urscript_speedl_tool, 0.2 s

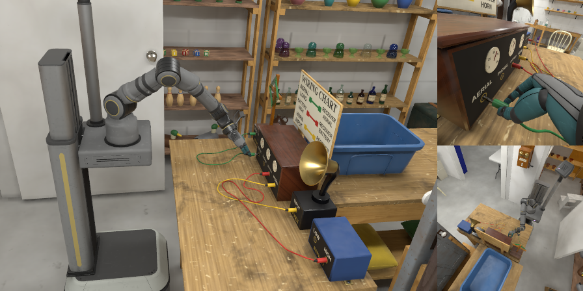R 174 796 1396, 56 82 11, 19 0 -98, 3, tips 15 29 105, 13 50 106, 6 38 53. Base. Camera 847, 3 48 88, 100 -6 0

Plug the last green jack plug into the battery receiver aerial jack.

speedl(in_tool([0.013, -0.006, 0.014, 0.00, 0.00, 0.00]), a=5)
rq_move(255)
set_thumb([-0.002, 0.012, -0.004])
set_index([0.000, -0.010, -0.005])
set_middle([0.000, 0.000, 0.000])
set_base([0.000, 0.000, 0.00])
